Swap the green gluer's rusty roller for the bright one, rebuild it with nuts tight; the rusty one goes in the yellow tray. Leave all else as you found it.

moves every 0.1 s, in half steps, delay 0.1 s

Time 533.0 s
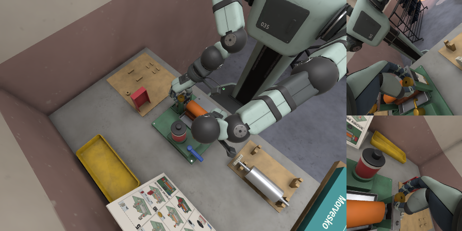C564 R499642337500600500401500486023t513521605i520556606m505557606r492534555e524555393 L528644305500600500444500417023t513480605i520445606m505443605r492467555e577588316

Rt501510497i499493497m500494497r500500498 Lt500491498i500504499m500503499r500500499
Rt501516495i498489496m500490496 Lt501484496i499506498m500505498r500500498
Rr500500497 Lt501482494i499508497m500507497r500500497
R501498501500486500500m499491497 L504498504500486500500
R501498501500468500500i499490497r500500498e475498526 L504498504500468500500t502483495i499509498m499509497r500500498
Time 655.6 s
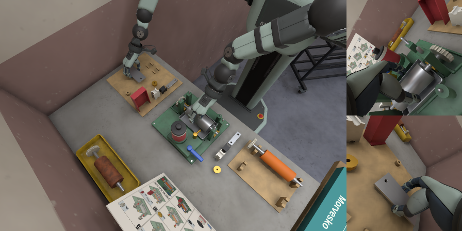C564 R441674394500600500427500432043t513512604i520567605m506568605r491534550e492571441 L515659326502600497573500569064t512499605i520423606m506422606r492466555e577560334

R503478500 L508454494500520500500
R515462492r500501498 L515454487501530501500
R529446481 L525452476501534501500
R551432466 L533454468501538501500
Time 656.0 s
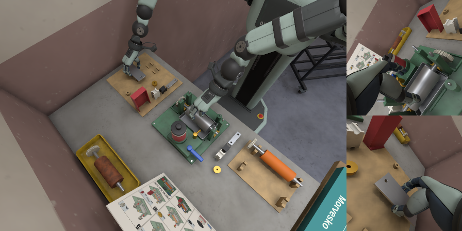C564 R443669393500600499427500432043t513512604i520567605m506567605r491535548e494567442 L517649324502600498583500555064t512499605i520423606m506422606r492466555e585553331

R570422454 L538458459500540500500
R583422446 L539464455500540500500
R586426443 L541470453501540499500
R588428440 L542474452503542500500
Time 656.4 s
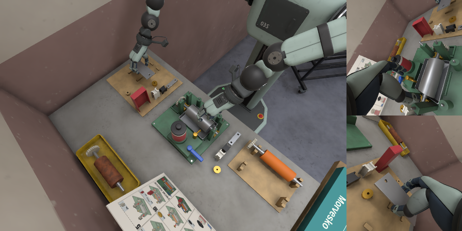C564 R458653383500600500427500431043t513512604i520567605m506567605r491536547e502553440 L525641315501600498596500529064t512499605i520423606m506422606r492466555e600547320

R590432439 L543478450501540501500
R595436436499500499500 L545482449500540500500
R597440434 L545486449500542500500
R597446434 L546490450500540500500
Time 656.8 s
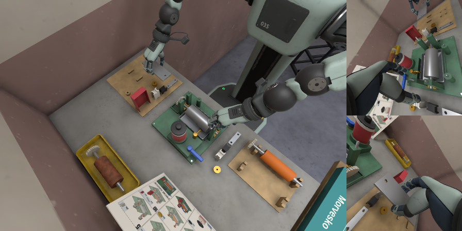C564 R480637368500600500427500432043t513512604i520567605m506567605r491536547e519538431 L535637303501600499600499494064t512499605i520423606m506422606r492466555e619549309

R599450434e564468458 L545492449500540500500
R601456433 L545496449500540500500
R604466432 L543500450500540500500
R604482432 L542506455500538500500
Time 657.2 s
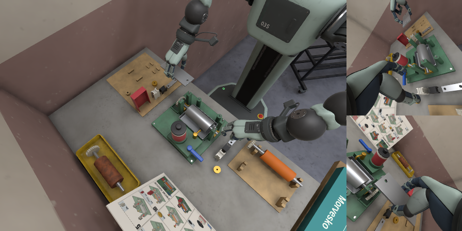C564 R499629356499600500427500432043t513512604i520567605m506567605r491536547e530533424 L544636293500600499595500468064t512499605i520423606m506422606r492466555e625552306

R605496431499498499500 L538510459501534499500
R598526436 L527512468501528499500
R587556444500500497500e521536419 L520516478500522500500
R566582458e483556416 L512516487500516500500
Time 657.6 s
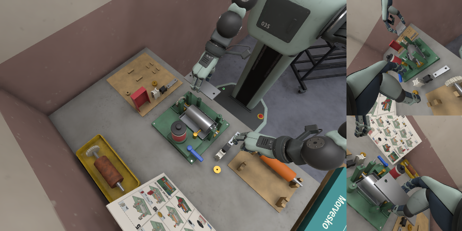C564 R520632341499600500427500431043t513512604i520567605m506567605r491536547e544533410 L551639285500600500584500446064t512499605i520423606m506422606r492466555e625556302

R541596473t502518497m499491498r500501500e470566418 L504514496500512500500
R521588489e469564433
R510570498e470556453
R506544503e475540471
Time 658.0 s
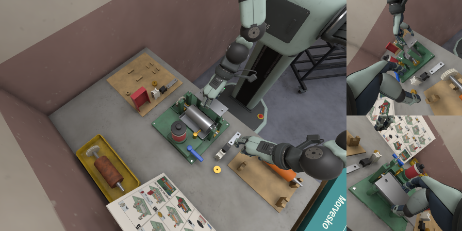C564 R528651335500600501427501431043t513512604i520567605m505567605r491536547e540545393 L552642283500600500580500440064t512499605i520423606m506422606r492466555e624559301

R502522504e481526485 L502498504
R499510504e483516492
R500504503e484514496
Re489510498 L500498503
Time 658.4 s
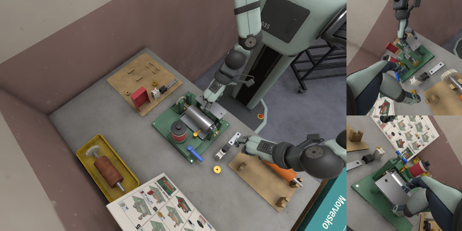C564 R529656335500600500427500431043t514512604i520567605m505567605r491536547e535551389 L552641283500600500580500440064t512499605i520423606m506422606r492466555e624559301

hold
R500498503
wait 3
R499498504
R497500506 L499498504
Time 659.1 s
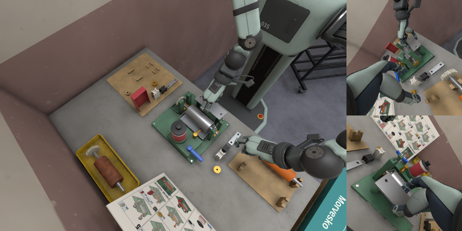C564 R529656335500600500427500431043t514512604i520567605m505567605r491536547e534552389 L552642283500600500580500441064t512499605i520423606m506422606r492466555e624559301

Rt500518497i500491499
hold
hold
R500498503500498500500
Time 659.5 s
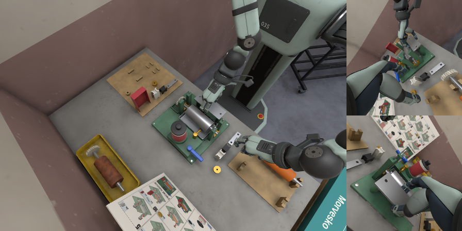C564 R528656336500600500427500431043t513512604i520567605m505567605r491536547e534552390 L552641283500600500580500441064t512499605i520423606m506422606r492466555e624559301

R497500503500496500500
R496504504500494500500
R497506503
R500508503
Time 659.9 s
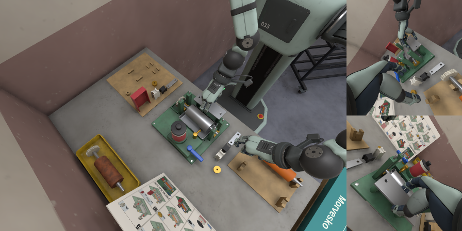C564 R528657336500600500429501429043t513512604i520567605m505567605r491536547e533552390 L552642283500600500580500440064t512499605i520423606m506422606r492466555e624559301

R500508503
R500508503
R500510503
R499512504
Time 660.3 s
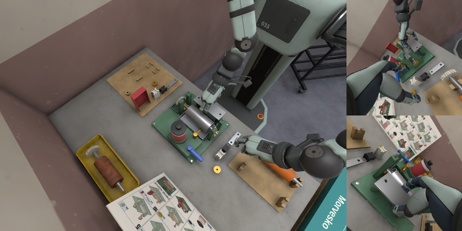C564 R528659336500600500430501429043t513512604i520567605m505567605r491536547e532554389 L552641283500600500580500440064t512499605i520423606m506422606r492466555e624559301

R497508503
R500506503
hold
hold
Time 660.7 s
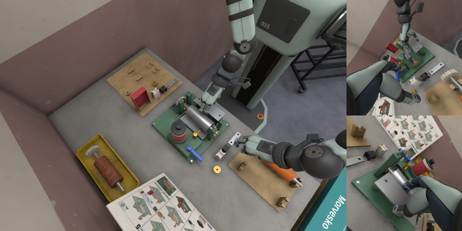C564 R528660336500600500429500429043t514512604i520567605m505567605r491536547e532555388 L552641283500600500580500441064t512499605i520423606m506422606r492466555e624559301

hold
R500498503
hold
hold
hold
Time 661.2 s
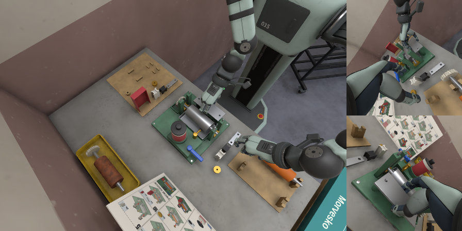C564 R528660336500600500429501429043t514512605i520567605m505567605r491536547e532555388 L552642283500600500580500440064t512499605i520423606m506422606r492466555e624559301

R500498503
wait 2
Rt498518497
Rt499514498i499493499m500494499 Lm500501500
Rt500505500i500498500m500498500 Lt500496500i500503500m500505500
Rt501500500i500501500m500501500 Lt500492500i500507500m500508500
Rt500499500 Lt500490500i500510500m500510500
Ri500501500m500501500 Lt500490500i500510500m500511500
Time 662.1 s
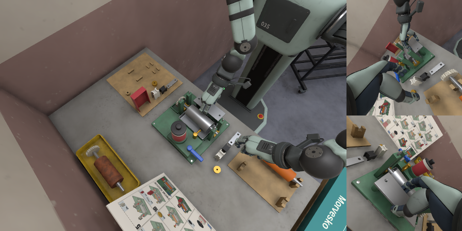C564 R528660336500600500429501429046t514510605i520569605m505568605r491536547e532555388 L552641283500600500580500440050t513492605i520429606m506430606r492466555e624559301

Rt500499500i500501500m500501500 Lt500490500i500510500m500506500
Rt500497500i500503500m500503500 Lt500497500i500504500m500506500
Rt499495500i500504500m500505500r500499502 Lt500497500i500504500
Rt499496500m500503500r500498505 Li500503499m500502499
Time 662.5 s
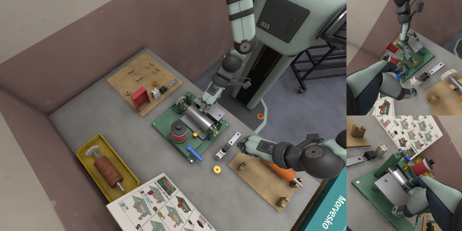C564 R528660336500600500430501429050t514508605i520571605m505570605r491536547e532555388 L552641283500600500580500440035t513485605i520437606m506437606r492466555e624559301

Rt499498500m500502500r500498505 Lt500493499i500505499m499504499r500500499
Rr500498505 Lt500498500i500500499m499500500r500500501
R500498503r500499504 L493502505496502502500i500499500
R500494503r500500503 L485508508494504503500m500499500r500500501
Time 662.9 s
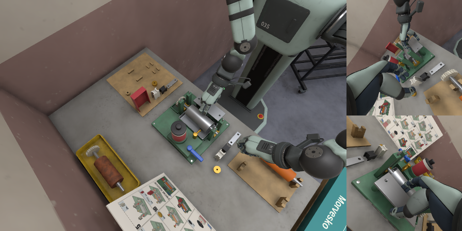C564 R528660336500600500430501429055t513505605i520573605m505573605r491534553e532555388 L552642283500600500580500440028t513481605i520440605m505440605r492466555e624559301

R499484504 L476514511493508507500
R499472504500498500500 L468520511490510510500
R493454507500484503500 L461526513486510512500
R481440512502466507500 L457530514485512513500
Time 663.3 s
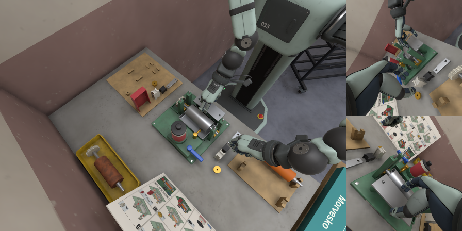C564 R527654336500600501433500426055t513505605i520573605m505573605r491534555e532550393 L545646285493599492576501435030t513482605i520439605m505439605r492466556e619561300

R450434525500450511500 L458532516485512513500
R423436535500440511500 L464532513486512512500
R407450544500434511500 L474526511489510509500
R397464549501432514500e406520631 L485522508492506506500
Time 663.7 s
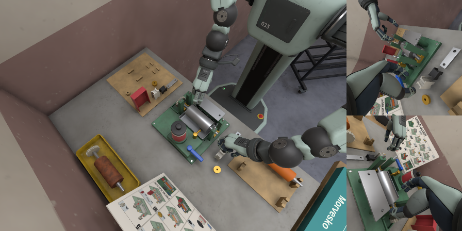C564 R515642341493600500464497407056t513505605i520573605m505573605r491534555e522544409 L537653286484597485570500429030t513482605i520439605m505439605r492466556e613564300

R393480551501430514500e419538616 L494518503496502504500
R394492552501430514500 L501514501
R393504551501430514500 L503510500
R397516549501432514500
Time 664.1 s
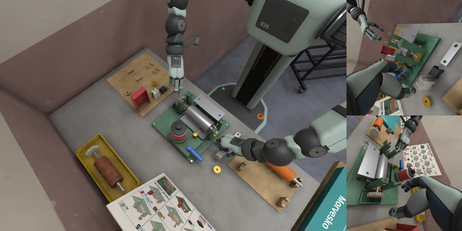C564 R492638351485599493515495401056t513505605i520573605m505573605r491534555e505550434 L536656287481597482569500428030t513482605i520439605m505439605r492466556e611567300

R404536547501432514500
R418552541501436514500
R449554526500448511500
R476550514500462508500 L503500500
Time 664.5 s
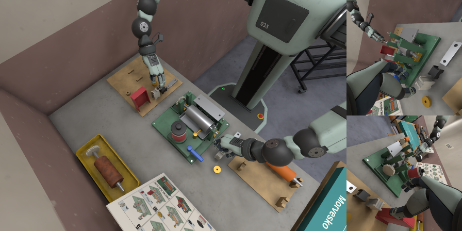C564 R472647360482597484560498420056t513505605i520573605m505573605r491534555e497561436 L535657287481597482569500428030t513482605i520439605m505439605r492466556e611567300

R496534504502480504500
R503520503
R504508501
R501504501
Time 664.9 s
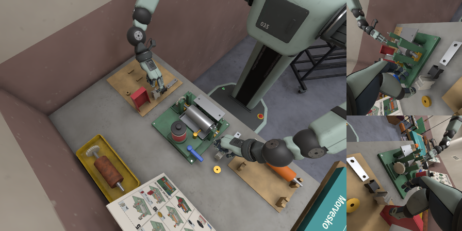C564 R471654360482597482570500428056t513505605i520573605m505573605r491534555e495567432 L536657287481597482569500428030t513482605i520439605m505439605r492466556e611567300

hold
R503500500
hold
hold
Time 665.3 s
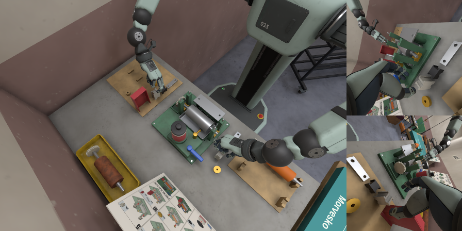C564 R470655360482597482570500428056t513505605i520573605m505573605r491534555e494567432 L535657287481597482569500428030t513482605i520439605m505439605r492466556e611567300

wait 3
R503498500 L504498501
hold
L503498500
hold
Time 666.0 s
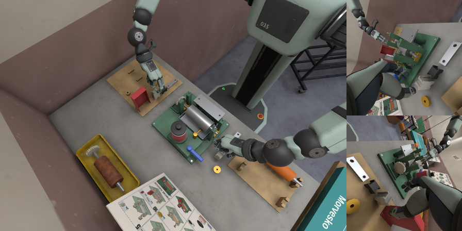C564 R471655360482597482569500428056t513505605i520573605m505573605r491534555e494567432 L536657287481597482569500428030t513482605i520439605m505439605r492466556e611567300

hold
R501504501t500503500i500496500m500497500 L501506501
R501512501t500506500i500493500m500493500 L501512501
R501518501t500509500i500490500m500490500 L500518500
R501522501t500510500i500495500m500495500 L500524500
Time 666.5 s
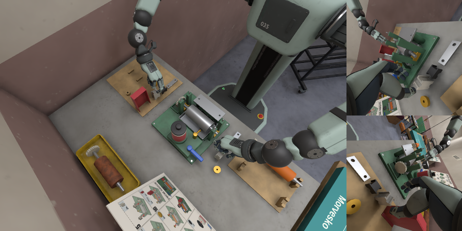C564 R471656360482597482569500428047t513509605i520568605m505568605r491534555e494568431 L536659286482597482569500428030t513482605i520439605m505439605r492466556e611568299

R501526501t500504500i500495500m500495500 L501526501
R501526501t500503500i500497500m500497500 L501526501
R504526501i500499500m500499500 L501524501
R504524501t500507499i500496500m500497500r500500499 L503524503
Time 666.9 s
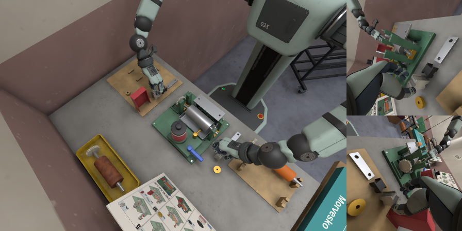C564 R470662360482597482569500428034t513515605i520562605m505562605r491534555e493571430 L535665286482597482569500428030t513482605i520439605m505439605r492466556e609571298

R501520501t500502500i500499500m500499500r500500501 L501520501
R501514501t500505499i500497499m500497499r501500500 L501516501
Rt500499500i500501500m500501500r500500501
Rm500501500
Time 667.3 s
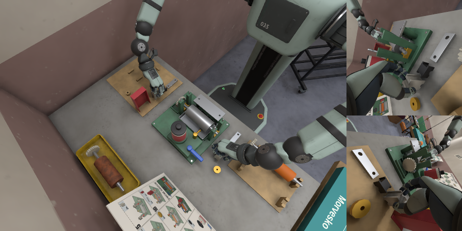C564 R471667360482597482569500428028t513520604i520559605m505560605r492534555e492574429 L536669286482597482569500428030t513482605i520439605m505439605r492466556e607574298

Rm500501501
hold
Rt500501500i500498500m500499500 Lt500497500i500501500m500501500
Rt500504500i500495500m500495500 Lt500494500i500504500m500505500
Rm500495500 Lt500494500
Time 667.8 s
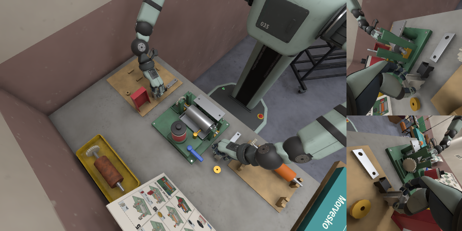C564 R471666360482597482569500428027t513519604i520559605m505560605r491534556e492574429 L536669286482597482569500428026t513480605i520441605m505441605r492466556e607575298

Rt500504500i500495500m500495500 Lt500494500i500504500m500505500
Rt500504500i500495500m500495500 Lt500495500i500504500m500505500
Ri500495500m500495500 Lt500500499i500504500m501500500
Rt500499500i499500500m500497500 Lt500497499i499500500m500501499
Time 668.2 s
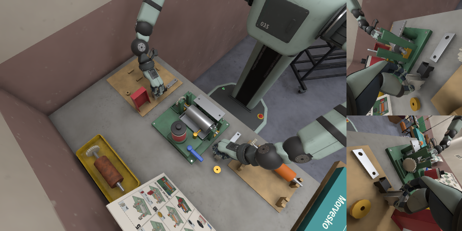C564 R471666360482597482569500428020t513522605i520554606m505555606r491534556e492574429 L535669287482597482569500428019t513476605i520444605m505444606r492466556e607575298

Rt500504499i499498499m500499499r500500499 Lt501491498i500501500m500503499r500500498
Rt501510497i499496498m500498498r500500498 Lt501487497i500503499m500505498
Rt501513497i500495499m500496498 Lt501487496i500505498m500506498r500500497
Ri500495499r500500498 Li499506498m500507497
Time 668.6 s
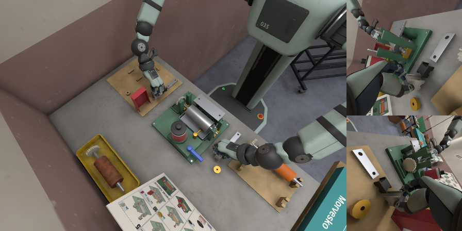C564 R471666360482597482569500428018t513523604i520554605m505554605r491534554e492574429 L536669286482597482569500428018t513474604i520444605m506444605r492466554e607575298

R501488501m500495498r500500498 L501490501r500500498
R503478500i499494498r500500498 L501478501t501489497m499507498r500500498
R511462497r500500498 L503462503r500500498
R521448492 L504448504
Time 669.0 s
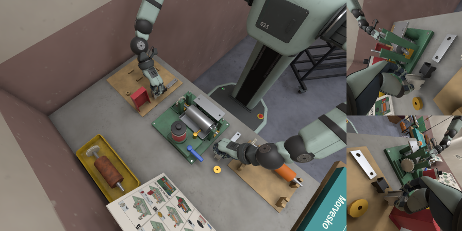C564 R471662360482597482569500428018t513523604i520554605m505554605r491534552e493571430 L535665287482597482569500428018t513475604i520444605m505445605r492466551e609572298

R536430482r500500498e517456508 L503426508r500500498
R553418473 L502412515
R565414465r500500498 L499402524e525446520
R571418462500502500500 L498402534t500488497m500506498r500499498e525448526
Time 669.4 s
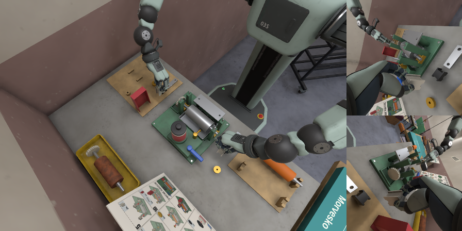C564 R479648355482597482570500428018t513523604i520554605m505554605r491534550e497563431 L535650289481597482569500428018t513475604i520444605m505445605r492466550e612563301

R578422457r500501498 L498408550e521448530
R579428456 L495422564
R575446460 L493450570
R565470465499500499500 L493480567r500499499
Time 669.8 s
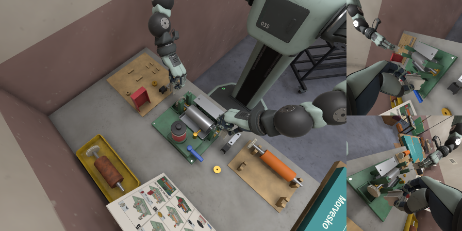C564 R496632346481597483569501428018t513523604i520554605m505554605r491535548e505551430 L534631300481597482569500428018t513475605i520444605m505445605r492465548e618551308

R546498474r500501499 L493508548
R526520486 L495524528
R513524495 L499526513
R504518498 L502518504
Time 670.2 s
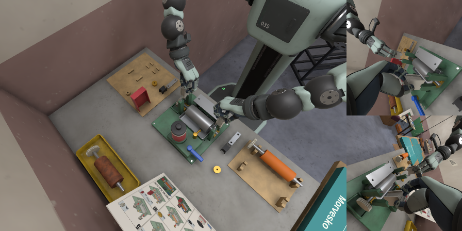C564 R504633341482597482569500428018t513523604i520554605m505554605r491536547e508549426 L533634309481597482569500428018t513475605i520444605m505445605r492464547e616548311

R501508501 L503510503
R502504504 L503504503
hold
hold
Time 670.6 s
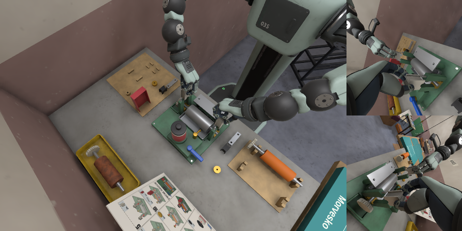C564 R505635341482597482569500428018t513523604i520554605m505554605r491536547e507550425 L533636309481597482569500428018t513475605i520444605m505445605r492464547e615549310

hold
R501510501499502501500 L501510501497504503500
R503522500 L501522501497506506500
R503534500 L501534501
R501542501 L501540501
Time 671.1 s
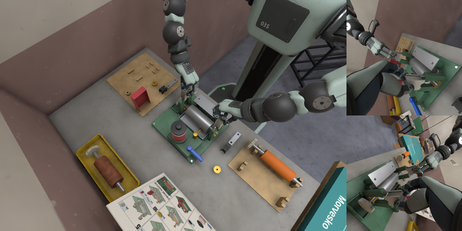C564 R505638341481596482568500427018t513523604i520554605m505554605r491536547e506551424 L532638309479596482567501426018t513475605i520444605m505445605r492464547e614551309

R501548501 L501546501
R503550503 L501548501
R503548503 L501546501
R503544503 L501542501
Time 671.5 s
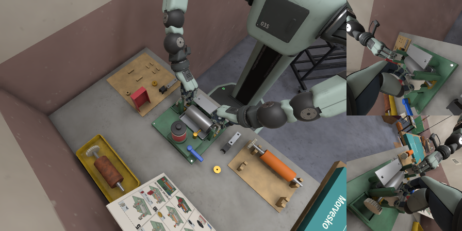C564 R504649341481596482568500427018t513523604i520554605m505554605r491536547e503557419 L532650309479596482567501426018t513475605i520444605m505445605r492464547e610557306

R503536503 L501534501
R503528503 L501526501
R503514503 L503514503
hold
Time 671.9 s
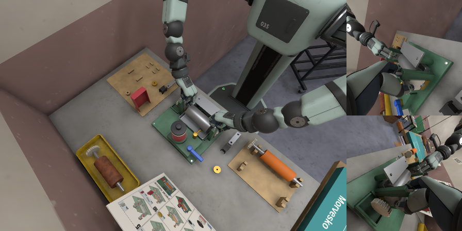C564 R505656341481596481568499427018t512523604i520553605m505554605r491536547e501561417 L532657309478596482567501426017t512475605i520444605m505445605r492464547e607560305

hold
L501502501500500500500
R501500501500500500500 L501500501
hold
R501500501
L501500501
R501498501 L501498501
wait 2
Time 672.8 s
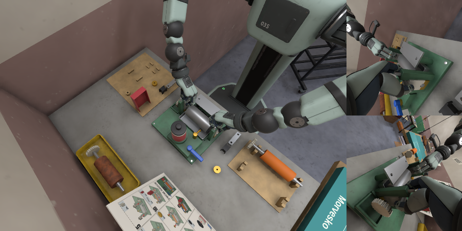C564 R505656341481596481568499427018t512523604i520553605m505554605r491536547e502561417 L532656309478596482567501426017t512475605i519444605m505445605r492464547e607560305

hold
hold
Rt503512497i500496499m499496499
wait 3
R501500501t501507498i500497499m500498499 L501500501t501493499i500503500m500504499
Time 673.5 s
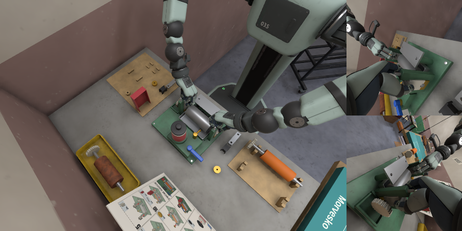C564 R504656341481596481568499427018t513523604i520553605m505554605r491536547e502561417 L532656309478596482567501426018t512475605i519444605m505445605r492464547e607560305

R503504503t500501500i500499500m500499500 L501502501t500499500i500501500m500501500
R503506503501500501500t500499500i500501500m500501500 L501504501t500501500i500499500m500499500
hold
Rt501499500i500501500m500501500 Lt500500499i500498500m500499500
R499500501i500502500m500502500 Lt500501500m500499500
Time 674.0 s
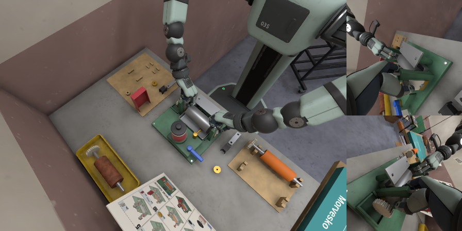C564 R505657341480596482568500427021t513521605i520555605m505555605r491536547e502561417 L532657309478596482567501426021t512477605i520443605m505443606r492464547e607561305

Rt500496500i500504500m500504500 Lt500505500i500496500m500495500
Rt500497500 Lt500509500i500492500m500492500r500501504
Rt500498500i500503500m500503500r500499502 Lt500511500i500489500m500490500r500502505
Rr500498505 Lt501511500i500488500m500490500r500502506
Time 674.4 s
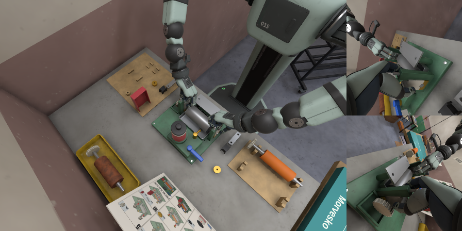C564 R504657341480596482568500427027t513518605i520558605m505559605r491536547e502561417 L532657309478596482567501426033t512483605i520437605m505437606r492465549e607561305

Rr500498505 Lt501510500i500490500m500492500r500501505
Rr500499505 Li500495500
R501500501r500500504 Li500499500
Rr500500503 Li500501500r500500501
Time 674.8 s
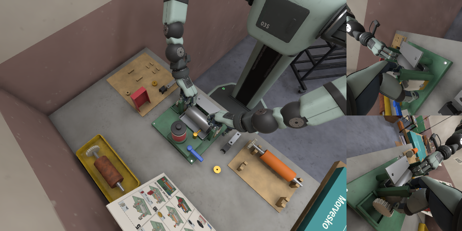C564 R505657341480596482568500427029t513518605i520559605m505560605r492534553e502561417 L532657309478596482567501426054t513494605i520426605m505428606r492466555e607561305

Rr500500503
hold
R500498500 L501496501r500500501
R500494500 L501492501
R500486500 L501486501
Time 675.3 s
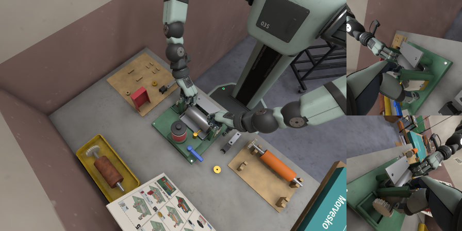C564 R505656341480596482568500427029t513518605i520559605m505560605r492534555e502561417 L532657309478596482567501426054t513494605i520427605m505428606r492466556e607561305

R501476501 L501476501
R503464503r500500499 L503464503
R503452503m501501500 L503452503
R502450504501500499500i499501500 L511444497503490500500
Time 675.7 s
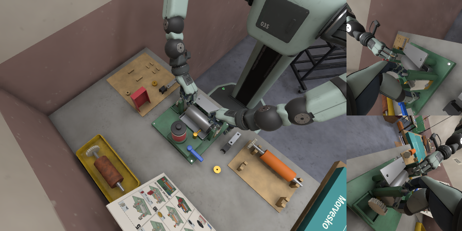C564 R504650341480596482568500427029t513518605i520559605m505560605r492534556e503558418 L532651309478596482567501426054t513494605i520427605m505428606r492466556e609557306

R496456507503500497500 L526436486507470498500
R488466513504500496500 L548434471510452498500
R480476522505500494500 L573442456511440500500
R470488532505500494500 L593454447514434499500
